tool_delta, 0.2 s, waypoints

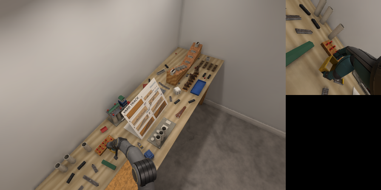R -298 1029 378, 0 100 0, -90 0 43, 46, tips 13 9 105, 18 67 105, 4 67 105. Base. Camera 1091, -6 76 65, 100 8 0

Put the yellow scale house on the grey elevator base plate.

R455445461500501505485t500512499i500492499m500495499 B500500500
